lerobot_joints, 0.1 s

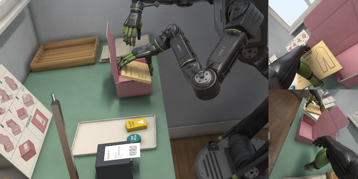R joints 55 60 -45 103 96 -70 -38, 476 -236 915, 11 3 -99, 34 94 7, 83, tips 15 -2 125, 21 96 126, 4 95 125, -13 96 122, -27 96 106. L joints 50 42 -57 133 13 -93 66, 481 143 921, 38 2 -93, -93 -2 -38, 96, tips 15 18 120, 21 -116 116, 4 -116 117, -12 -116 115, -29 -114 95. Torso joints 354. Base. Camera 416 1632 1598, 5 -89 -46, -99 1 -14
{"right_j1.pos": 54.7, "right_j2.pos": 60.3, "right_j3.pos": -45.0, "right_j4.pos": 103.2, "right_j5.pos": 96.1, "right_j6.pos": -70.2, "right_j7.pos": -38.0, "right_grip.pos": 86, "right_thumb_x.pos": 15.2, "right_thumb_y.pos": -2.4, "right_thumb_z.pos": 124.6, "right_index_x.pos": 21.4, "right_index_y.pos": 95.6, "right_index_z.pos": 125.7, "right_middle_x.pos": 3.7, "right_middle_y.pos": 94.9, "right_middle_z.pos": 124.9, "right_ring_x.pos": -12.9, "right_ring_y.pos": 96.1, "right_ring_z.pos": 121.7, "right_little_x.pos": -27.5, "right_little_y.pos": 96.3, "right_little_z.pos": 106.4, "left_j1.pos": 50.0, "left_j2.pos": 42.0, "left_j3.pos": -56.9, "left_j4.pos": 133.0, "left_j5.pos": 12.5, "left_j6.pos": -93.0, "left_j7.pos": 65.8, "left_grip.pos": 100, "left_thumb_x.pos": 14.9, "left_thumb_y.pos": 17.7, "left_thumb_z.pos": 119.6, "left_index_x.pos": 21.0, "left_index_y.pos": -116.0, "left_index_z.pos": 116.3, "left_middle_x.pos": 4.1, "left_middle_y.pos": -116.5, "left_middle_z.pos": 116.7, "left_ring_x.pos": -12.4, "left_ring_y.pos": -116.3, "left_ring_z.pos": 115.4, "left_little_x.pos": -28.5, "left_little_y.pos": -113.7, "left_little_z.pos": 94.7, "t1.pos": 354.4, "forward.pos": 0.0, "left.pos": 0.0, "turn_left.pos": 0.0}

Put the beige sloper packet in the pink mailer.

{"right_j1.pos": 54.7, "right_j2.pos": 60.3, "right_j3.pos": -44.9, "right_j4.pos": 103.2, "right_j5.pos": 96.2, "right_j6.pos": -70.2, "right_j7.pos": -38.0, "right_grip.pos": 86, "right_thumb_x.pos": 15.3, "right_thumb_y.pos": -2.8, "right_thumb_z.pos": 124.5, "right_index_x.pos": 21.4, "right_index_y.pos": 95.7, "right_index_z.pos": 125.7, "right_middle_x.pos": 3.7, "right_middle_y.pos": 94.3, "right_middle_z.pos": 124.9, "right_ring_x.pos": -12.9, "right_ring_y.pos": 96.0, "right_ring_z.pos": 121.7, "right_little_x.pos": -27.3, "right_little_y.pos": 96.2, "right_little_z.pos": 106.0, "left_j1.pos": 52.4, "left_j2.pos": 31.9, "left_j3.pos": -61.5, "left_j4.pos": 129.4, "left_j5.pos": 7.5, "left_j6.pos": -98.8, "left_j7.pos": 66.9, "left_grip.pos": 100, "left_thumb_x.pos": 12.9, "left_thumb_y.pos": -8.3, "left_thumb_z.pos": 125.6, "left_index_x.pos": 20.6, "left_index_y.pos": -96.5, "left_index_z.pos": 121.7, "left_middle_x.pos": 3.8, "left_middle_y.pos": -108.0, "left_middle_z.pos": 119.2, "left_ring_x.pos": -11.8, "left_ring_y.pos": -109.5, "left_ring_z.pos": 117.7, "left_little_x.pos": -28.6, "left_little_y.pos": -113.7, "left_little_z.pos": 94.7, "t1.pos": 353.9, "forward.pos": 0.0, "left.pos": 0.0, "turn_left.pos": 0.0}
